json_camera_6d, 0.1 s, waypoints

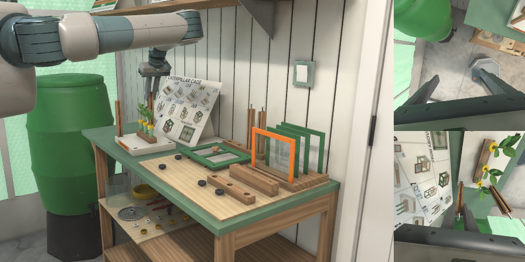R -209 -152 1558, -22 78 59, -86 13 -49, 21. L -772 -282 1471, 0 96 26, 86 14 -50, 128. Base. Camera 456, 0 -96 -26
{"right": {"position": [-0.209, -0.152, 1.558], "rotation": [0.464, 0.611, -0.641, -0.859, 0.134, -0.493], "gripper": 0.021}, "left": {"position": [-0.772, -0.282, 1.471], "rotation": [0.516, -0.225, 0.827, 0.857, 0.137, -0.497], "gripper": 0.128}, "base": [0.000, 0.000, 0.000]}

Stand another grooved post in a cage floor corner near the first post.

{"right": {"position": [-0.208, -0.147, 1.558], "rotation": [0.464, 0.611, -0.641, -0.859, 0.134, -0.493], "gripper": 0.000}, "left": {"position": [-0.772, -0.282, 1.470], "rotation": [0.516, -0.226, 0.827, 0.857, 0.138, -0.497], "gripper": 0.128}, "base": [0.000, 0.000, 0.001]}
